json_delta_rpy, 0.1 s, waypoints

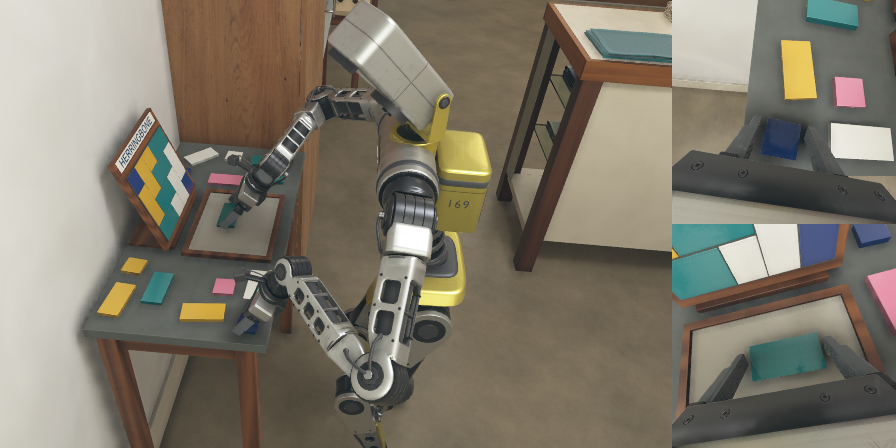R 491 -140 28, 61 0 -79, 0 -100 0, 106. L 377 229 22, 53 -8 -84, -14 -99 0, 61. Base. Camera 167 1082 1017, 2 -77 -63, -100 -7 6

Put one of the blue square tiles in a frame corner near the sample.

{"right": {"position": {"x": -0.4, "y": -0.2, "z": 0.6}, "rotation": {"roll": 0.1, "pitch": 0.3, "yaw": 0.5}}, "left": {"position": {"x": -0.1, "y": 0.0, "z": -0.6}, "rotation": {"roll": 0.0, "pitch": 0.0, "yaw": -0.5}, "grip": 0.38}}
